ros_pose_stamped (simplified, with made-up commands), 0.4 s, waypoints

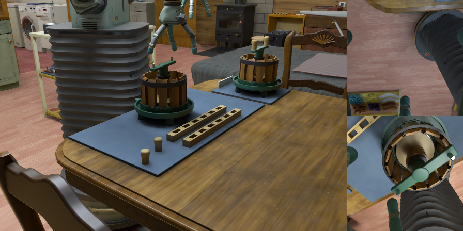R 423 -337 970, 0 1 -100, -100 0 0, 133, tips 0 -75 146, 70 64 137, -53 5 148. L 413 197 1044, 0 0 -100, 0 -100 0, 142, tips 0 82 147, 71 -41 147, -71 -41 147. Base. Camera 665 -1477 1186, -19 91 -37, 98 20 -1
right_pose: {position: {x: 0.4228, y: -0.3366, z: 0.9701}, orientation: {x: -0.708, y: 0.706, z: 0.001, w: 0.002}}
right_gripper: {position: 0.1328}
right_thumb: {thumb_x: 0.0000, thumb_y: -0.0755, thumb_z: 0.1465}
right_index: {index_x: 0.0696, index_y: 0.0644, index_z: 0.1370}
right_middle: {middle_x: -0.0525, middle_y: 0.0053, middle_z: 0.1477}
left_pose: {position: {x: 0.4129, y: 0.1974, z: 1.0441}, orientation: {x: 1.000, y: 0.000, z: 0.000, w: 0.001}}
left_gripper: {position: 0.1421}
left_thumb: {thumb_x: 0.0000, thumb_y: 0.0820, thumb_z: 0.1466}
left_index: {index_x: 0.0711, index_y: -0.0410, index_z: 0.1465}
left_middle: {middle_x: -0.0711, middle_y: -0.0410, middle_z: 0.1465}
base: {forward: 0.0000, left: 0.0000, turn_left: 0.000}

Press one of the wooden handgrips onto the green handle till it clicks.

right_pose: {position: {x: 0.4251, y: -0.3947, z: 0.9867}, orientation: {x: -0.691, y: 0.722, z: 0.001, w: -0.002}}
right_gripper: {position: 0.1158}
right_thumb: {thumb_x: 0.0000, thumb_y: -0.0605, thumb_z: 0.1467}
right_index: {index_x: 0.0517, index_y: 0.0302, index_z: 0.1469}
right_middle: {middle_x: -0.0640, middle_y: 0.0365, middle_z: 0.1468}
left_pose: {position: {x: 0.4136, y: 0.1974, z: 1.0439}, orientation: {x: 1.000, y: 0.000, z: -0.001, w: 0.000}}
